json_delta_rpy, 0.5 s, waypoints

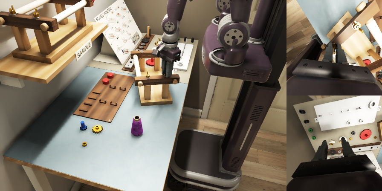R 338 -348 199, -1 0 -100, 1 100 0, 45. L 286 183 153, -1 -1 -100, 81 -58 0, 15. Base. Camera 177 1026 700, 19 -76 -63, -97 -26 1

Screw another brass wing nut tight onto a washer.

{"right": {"position": {"x": 0.1, "y": 0.0, "z": -0.1}}, "left": {"position": {"x": -0.3, "y": 0.5, "z": -0.6}, "rotation": {"roll": 0.0, "pitch": 0.1, "yaw": 1.7}, "grip": 0.45}, "base": {"forward": 0.1, "left": -0.1, "turn_left": 0.0}}
